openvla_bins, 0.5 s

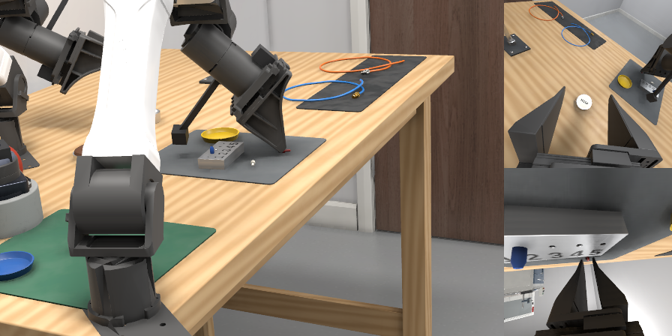R 37 -36 1217, 76 60 23, -2 -33 94, 16. L -218 -193 1412, 89 40 20, 11 24 -96, 75. Camera 389, -8 -94 -33

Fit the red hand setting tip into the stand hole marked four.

129 129 129 128 128 128 8 128 128 128 128 128 128 255
